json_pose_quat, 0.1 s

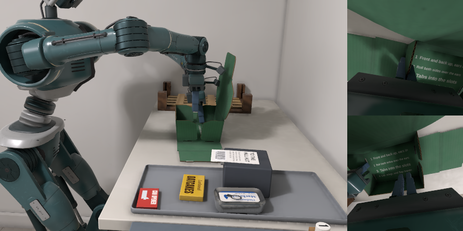R 517 -15 112, 1 5 -100, 6 -100 -5, 8. L 544 151 21, 17 0 -98, 7 -100 1, 2. Base. Camera 519 -1149 410, -6 96 -28, 100 7 2
{"right": {"position": [0.517, -0.015, 0.112], "rotation": [0.026, -0.999, -0.032, -0.007], "gripper": 0.008}, "left": {"position": [0.544, 0.151, 0.021], "rotation": [0.001, 0.996, 0.033, 0.087], "gripper": 0.002}, "base": [0.000, 0.000, 0.000]}

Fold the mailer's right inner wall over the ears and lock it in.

{"right": {"position": [0.529, -0.057, 0.124], "rotation": [0.086, -0.995, -0.027, -0.032], "gripper": 0.000}, "left": {"position": [0.543, 0.151, 0.019], "rotation": [0.002, 0.996, 0.034, 0.086], "gripper": 0.000}}
